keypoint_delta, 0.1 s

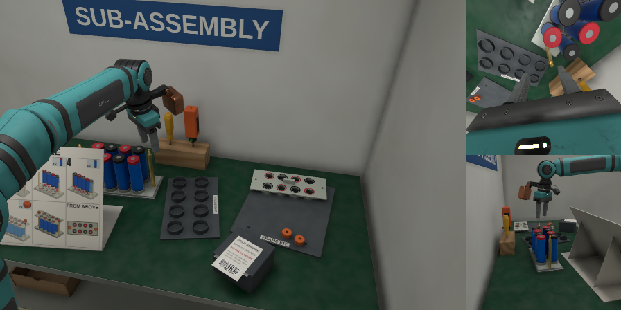R -237 594 892, 8 99 8, -66 -1 75, 56. Camera 1587, 1 58 82, 100 -2 0

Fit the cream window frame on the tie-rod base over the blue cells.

R571503499510498507492499502
